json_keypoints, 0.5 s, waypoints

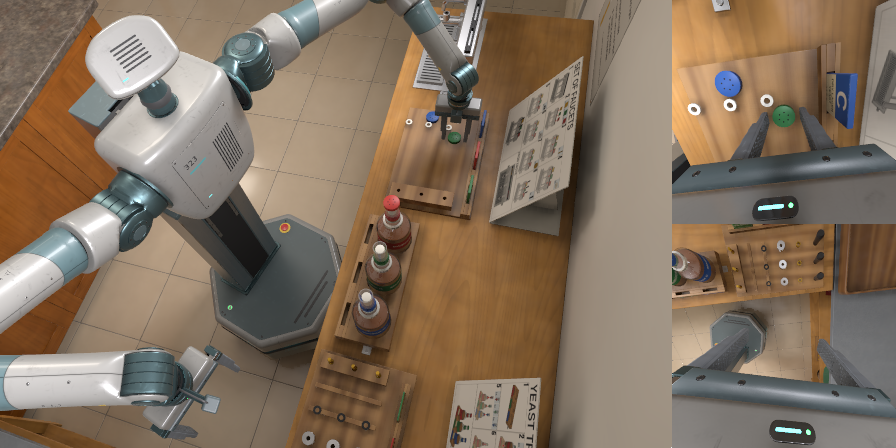R 427 -429 383, 0 0 -100, 0 -100 0, 128. L 484 579 26, 0 0 -100, 96 28 0, 57. Base. Camera 819 -334 1345, -34 31 -89, 84 52 -14
{"right": {"points": [427.6, -429.4, 503.2, 427.3, -355.2, 383.3, 427.4, -503.2, 383.1]}, "left": {"points": [484.7, 578.5, 146.5, 521.1, 589.6, 26.3, 447.1, 567.7, 26.6]}, "base": [0.0, 0.0, 0.000]}

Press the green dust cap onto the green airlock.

{"right": {"points": [427.1, -430.1, 503.1, 426.9, -355.9, 383.2, 427.0, -503.9, 383.0]}, "left": {"points": [484.1, 578.6, 143.5, 502.0, 583.9, 23.5, 466.2, 573.6, 23.5]}, "base": [0.0, 0.2, 0.000]}
